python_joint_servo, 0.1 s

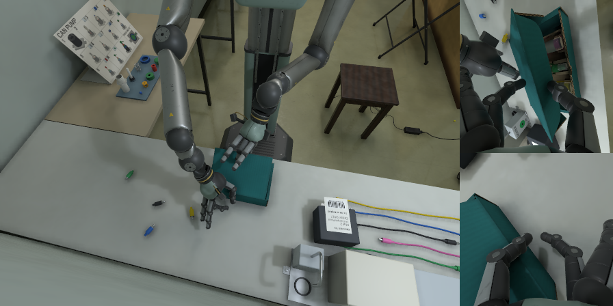R joints 62 7 -86 32 -44 10 147, 691 -21 53, 20 49 -85, 81 -57 -14, 13, tips 0 -16 145, 23 102 129, 0 15 147, -23 103 129. L joints 1 -3 -28 105 12 -74 -10, 542 2 139, 49 -23 -84, -76 35 -54, 35, tips 0 28 145, 23 -103 129, 0 -25 147, -23 -103 129. Torso joints 886. Base. Camera 939 74 837, -49 -15 -86, -22 97 -4
right.servo_j([1.086, 0.127, -1.507, 0.551, -0.773, 0.178, 2.570])
right.gripper.move(0.013)
right.move_thumb(0.000, -0.016, 0.145)
right.move_index(0.023, 0.102, 0.129)
right.move_middle(0.000, 0.015, 0.147)
right.move_ring(-0.023, 0.103, 0.129)
left.servo_j([0.024, -0.053, -0.485, 1.838, 0.213, -1.300, -0.176])
left.gripper.move(0.035)
left.move_thumb(0.000, 0.028, 0.145)
left.move_index(0.023, -0.103, 0.129)
left.move_middle(0.000, -0.025, 0.147)
left.move_ring(-0.023, -0.103, 0.129)
torso.move(0.886)
base.move(0.000, 0.000, 0.000)

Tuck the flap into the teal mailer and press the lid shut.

right.servo_j([1.085, 0.128, -1.508, 0.552, -0.771, 0.178, 2.568])
right.move_thumb(0.000, -0.017, 0.145)
right.move_index(0.023, 0.102, 0.130)
right.move_ring(-0.023, 0.102, 0.130)
left.servo_j([-0.045, -0.050, -0.469, 1.838, 0.188, -1.173, -0.183])
left.gripper.move(0.034)
left.move_thumb(0.000, 0.026, 0.145)
left.move_index(0.023, -0.102, 0.129)
